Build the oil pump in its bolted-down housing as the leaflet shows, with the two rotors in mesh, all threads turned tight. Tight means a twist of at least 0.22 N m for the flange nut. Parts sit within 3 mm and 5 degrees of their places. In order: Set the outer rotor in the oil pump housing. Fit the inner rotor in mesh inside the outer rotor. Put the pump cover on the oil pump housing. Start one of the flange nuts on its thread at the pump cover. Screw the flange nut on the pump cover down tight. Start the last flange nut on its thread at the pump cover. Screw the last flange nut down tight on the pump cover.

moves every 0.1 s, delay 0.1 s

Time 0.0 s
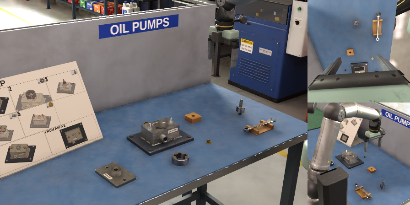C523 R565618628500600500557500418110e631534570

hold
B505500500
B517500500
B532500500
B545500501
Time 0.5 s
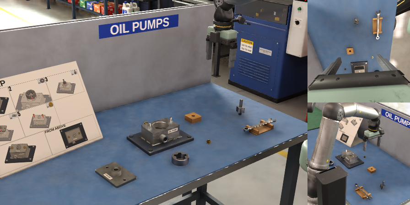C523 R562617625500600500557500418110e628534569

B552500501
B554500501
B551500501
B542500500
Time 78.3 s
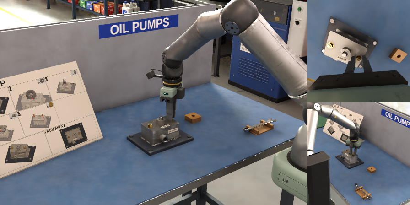C523 R517662598500600500540500592022e558555533

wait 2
R500500500500482500500
R500500500500462500500
R500500500500451500500
R500500500500445500500
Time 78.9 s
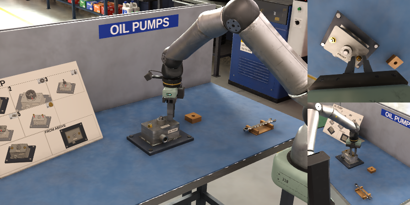C523 R517662598500600500513500599022e560553535

R500500500500442500500
R501500500500442500500
R500500500500442500500e514493518
R500500500500442500500
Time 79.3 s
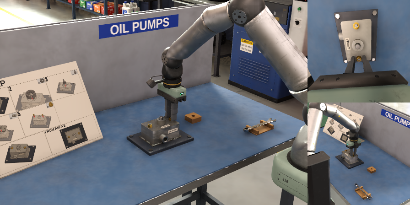C523 R517662598500600500433500574022e565550542

R500499500500442500500
R500500500500442500500
R500500500500442500500
R500500500500442500500
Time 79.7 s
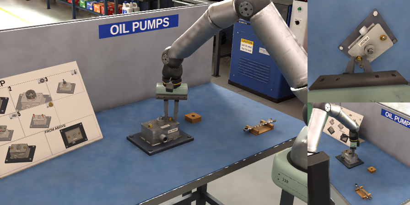C523 R517662598500600500400500494022e570548549

R500500500500442500500
R500500500500442499500
R500500500500442499500
R500500500500442500500
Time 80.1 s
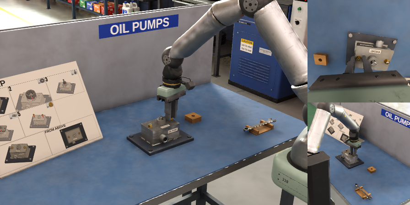C523 R517662598500600500442500418022e574547555

R500500500500442500500
R500500500500442500500
R500500500500442500500
R501500501500442500500e511502518
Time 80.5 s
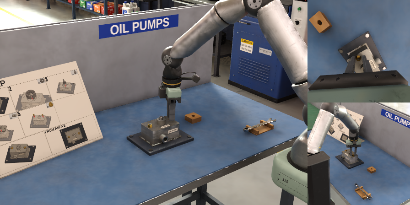C523 R517662598500600500527500404022e578547561

R500500500500442500500
R500500500500442500500
R500500499500442500500
R500500500500442500500
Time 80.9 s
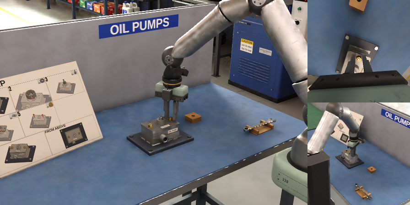C523 R517662598500600500592500461022e583548568

R500500501500442500500
R500501500500442500500
R500500500500441500500
R500500500500444500500
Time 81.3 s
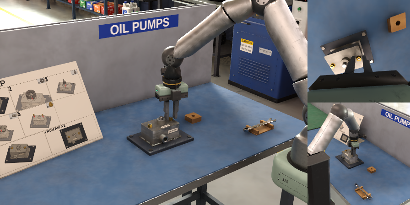C523 R517662598500600500588500547022e587550575

R500500500500459500500
R500500500500475500478e507506514
R500500500500488500500
hold
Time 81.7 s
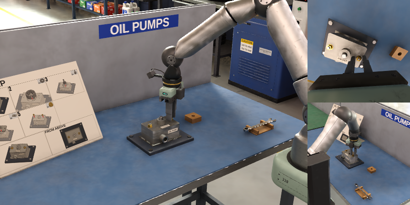C523 R517662598500600500542500591021e590552581

hold
R500501500500504500500
R500501500500519500500
R500501500500536500500
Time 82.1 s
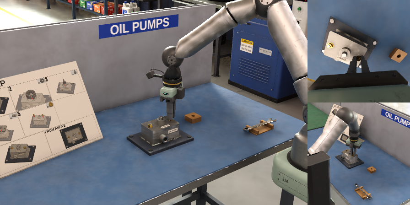C523 R517662598500600500542500591012e591552582

R500501500500548500500
R500501500500555500500
R500501500500558500500
R500501500500558500500
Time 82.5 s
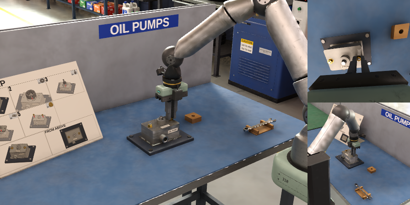C523 R517662598500600500590500544012e587550575

R500501500500558499500
R500501500500558499500
R500501500500558500500e492498488
R500501500500558500500
